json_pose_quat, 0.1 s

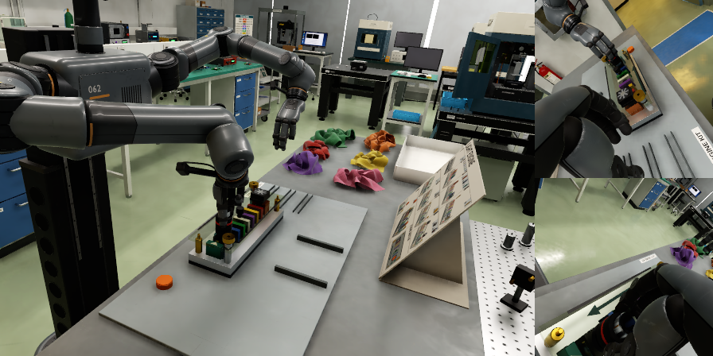R 502 -62 124, 0 1 -100, -45 89 1, 33, tips 17 21 123, 26 71 124, 6 69 125, -13 40 67. L 467 320 189, 0 0 -100, -18 98 0, 38, tips 17 -19 123, 26 -74 124, 6 -74 125, -13 -40 67. Base. Camera 887 -692 545, -38 83 -40, 89 44 7
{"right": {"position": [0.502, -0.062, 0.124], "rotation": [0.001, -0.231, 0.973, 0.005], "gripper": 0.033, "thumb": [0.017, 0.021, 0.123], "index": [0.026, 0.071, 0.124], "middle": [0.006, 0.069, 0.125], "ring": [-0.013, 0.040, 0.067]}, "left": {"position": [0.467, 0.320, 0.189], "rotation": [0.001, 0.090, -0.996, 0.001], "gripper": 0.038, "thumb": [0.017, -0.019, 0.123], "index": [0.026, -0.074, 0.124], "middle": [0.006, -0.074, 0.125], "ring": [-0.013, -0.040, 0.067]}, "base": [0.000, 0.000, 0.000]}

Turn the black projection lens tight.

{"right": {"position": [0.501, -0.063, 0.124], "rotation": [0.000, -0.231, 0.973, 0.000], "gripper": 0.017, "thumb": [0.018, 0.033, 0.121], "index": [0.025, 0.067, 0.123], "middle": [0.006, 0.065, 0.123], "ring": [-0.013, 0.040, 0.065]}, "left": {"position": [0.466, 0.319, 0.189]}}
